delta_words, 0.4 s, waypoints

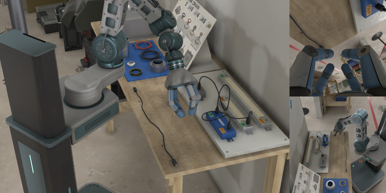R 130 938 1380, 20 83 -53, 48 -55 -68, 33, tips 0 -26 158, 26 0 157, 0 26 157, -26 0 157. Base. Camera 1092, -1 53 85, 100 2 0

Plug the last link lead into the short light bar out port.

R left 59 down 28 near 40 tipaway 1 cw 30 tipright 23 open 1t500500500i501500500m500501500r499500500 B500500500
